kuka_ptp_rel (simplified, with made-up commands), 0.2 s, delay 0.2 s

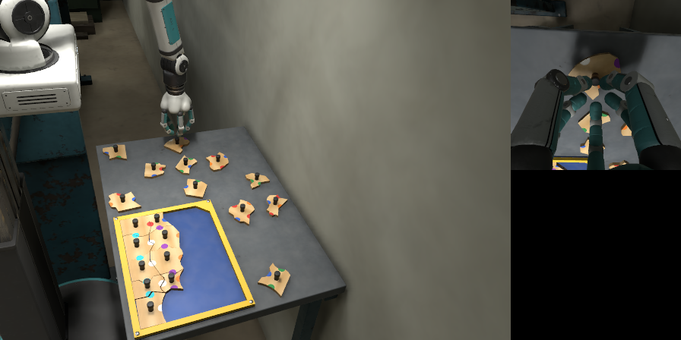R joints -38 65 100 0 15 88, 441 297 911, 0 0 -100, 65 -76 0, 27, tips 0 -22 146, 20 -7 147, 12 17 146, -13 18 147, -20 -6 147. Torso joints 966. Base. Camera 219 -977 1751, 31 73 -62, 94 -32 9

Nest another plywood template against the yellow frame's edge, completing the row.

PTP_REL {A1 -0.04, A2 2.46, A3 -1.81, A4 -0.02, A5 -0.64, A6 0.06}
GRIP(26.9)
